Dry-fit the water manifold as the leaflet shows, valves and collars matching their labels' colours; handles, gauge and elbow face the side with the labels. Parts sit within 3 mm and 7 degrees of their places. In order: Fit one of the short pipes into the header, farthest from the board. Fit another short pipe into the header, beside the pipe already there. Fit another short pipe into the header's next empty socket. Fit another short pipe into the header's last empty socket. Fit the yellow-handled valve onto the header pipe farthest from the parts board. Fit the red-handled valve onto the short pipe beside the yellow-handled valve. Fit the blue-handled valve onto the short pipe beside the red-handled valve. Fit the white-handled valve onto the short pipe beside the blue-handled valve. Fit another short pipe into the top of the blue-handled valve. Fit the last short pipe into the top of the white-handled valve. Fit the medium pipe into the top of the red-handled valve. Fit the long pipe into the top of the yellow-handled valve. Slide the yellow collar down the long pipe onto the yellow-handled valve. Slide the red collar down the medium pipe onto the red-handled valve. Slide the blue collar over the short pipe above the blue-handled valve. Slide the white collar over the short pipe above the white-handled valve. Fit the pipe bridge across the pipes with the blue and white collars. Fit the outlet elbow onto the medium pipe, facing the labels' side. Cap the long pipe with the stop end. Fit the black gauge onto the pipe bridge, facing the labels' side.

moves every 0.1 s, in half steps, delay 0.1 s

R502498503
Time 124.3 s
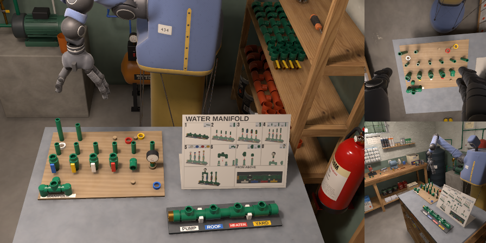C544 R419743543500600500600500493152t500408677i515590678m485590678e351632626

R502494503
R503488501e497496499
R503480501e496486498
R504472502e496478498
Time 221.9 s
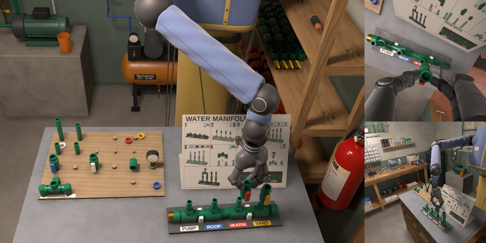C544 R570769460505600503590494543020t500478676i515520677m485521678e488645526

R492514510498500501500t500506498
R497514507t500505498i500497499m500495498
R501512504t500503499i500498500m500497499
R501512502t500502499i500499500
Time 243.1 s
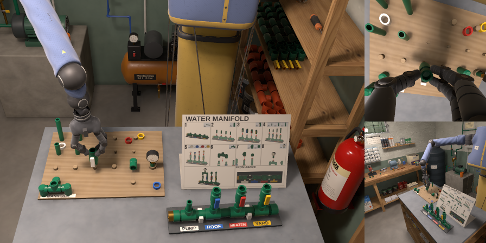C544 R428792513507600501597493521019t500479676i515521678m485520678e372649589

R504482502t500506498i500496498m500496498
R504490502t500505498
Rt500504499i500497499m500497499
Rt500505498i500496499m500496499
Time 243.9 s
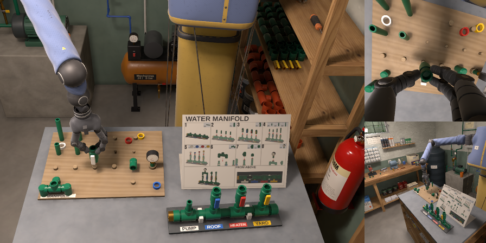C544 R430789512507600502597493521019t500479676i515521677m485520677e372648589

R557482467
R570478458
R580474451
R586472449497498499500
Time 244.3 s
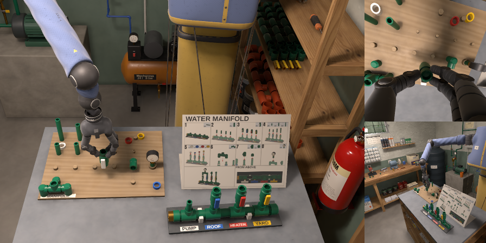C544 R442786504507600502597493521019t500479676i515521677m485520677e378648581

R587472451e553494438
R587472451500498500500
R588472448500498500500
R586474449499498498500
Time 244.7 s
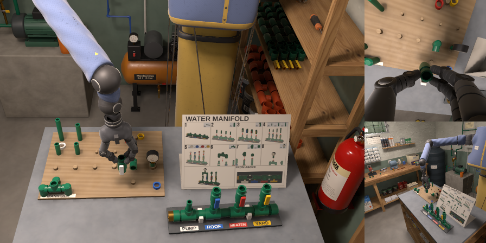C544 R462780493507600501597493523019t500479676i515521677m485520678e390646567

R585474448e563496443
R585474450
R587472451498498501500t500508498
R586472449
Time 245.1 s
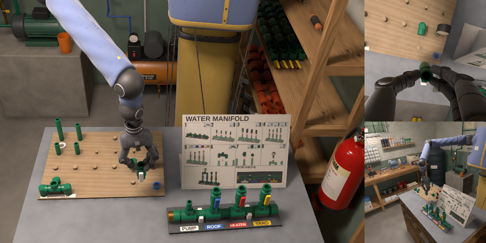C544 R480776481508600501597492524019t500479676i515521677m485520678e404645555

R586474449499498498500e576496452
R586474449499498498500t500507497i500494498m500495498
R586472449t500506498i500495499m500495499
R588474448498498501500i500496499m500496499
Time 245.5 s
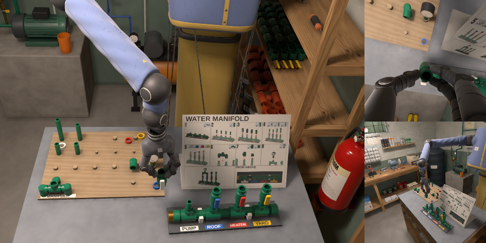C544 R499770469508600501596492525019t500479676i515520677m485520677e421644544

R587480451t500505498
R584484453497498499500m500496499e590502461
R573488458i500496499
R557496467t500504499m500497499
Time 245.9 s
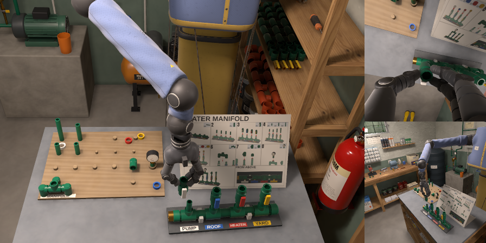C544 R518767458508600501596492526019t500478676i515521678m485520678e440643535

R538508482t500505499
R522506490m500496499
hold
Rt500504498i500497499m500497499
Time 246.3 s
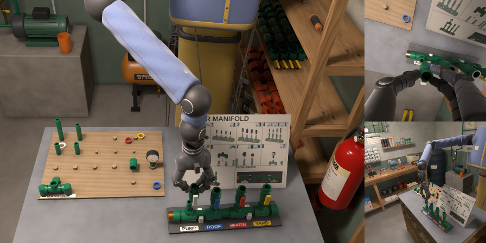C544 R525768454508600500596492527020t500478677i515521678m485520678e451645532

Ri500498499m500498499
Rt500502499
R499500506t500503499
R492506510t500505499i500496499m500496499
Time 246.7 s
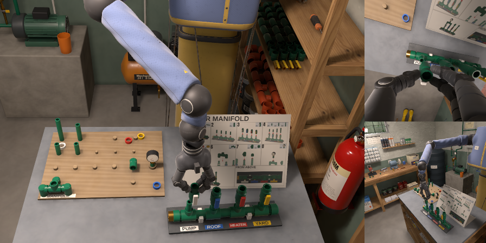C544 R525768454508600500596492527020t500478676i515521677m485520678e451645532

R487510513499500503500t500507498i500494499m500495499
R489512512i500494498
R494514509498500501500
R499516506t500505498i500496499m500496499
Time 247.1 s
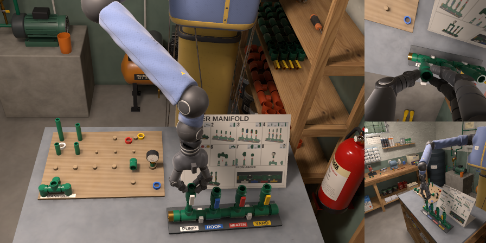C544 R522771456507600500596493527019t500478676i515521678m485520678e448646532

R504514502t500504499i500497499m500497499
R504512502
R504514502t500503499i500498499m500498499
R502514503
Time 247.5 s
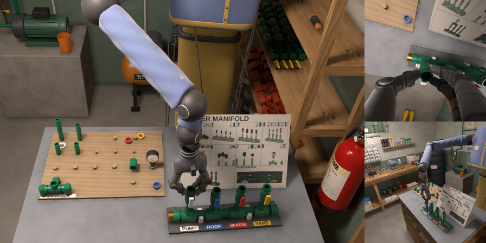C544 R522775456507600499596493527020t500478677i515521678m485520678e448649532

R502514503t500503499m500499500
R501512502
R501508502m500497500
Rm500497499
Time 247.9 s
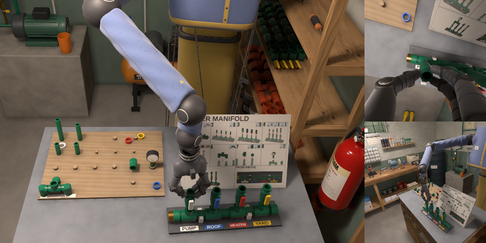C544 R522779456507600499596493527020t500478677i515521677m485521678e449651532

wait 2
Rt500502500i500499500m500499500
Rt500501500i500500501m500500501
R502496503t500498500i500502500m500502500
R502494503t500497500i500503500m500503500
R503488501t500496500i500504500m500504500
R501478502t500493500i500507500m500508500
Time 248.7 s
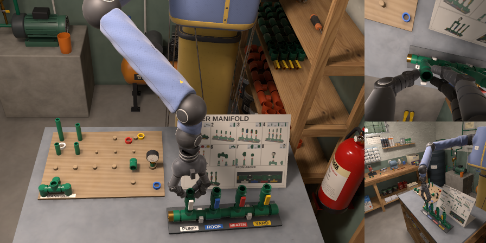C544 R522778456507600499596493527025t500476677i515523678m485523679e449651532

R499464506i500505500
R494458509
R477462520e474474508
R456474535
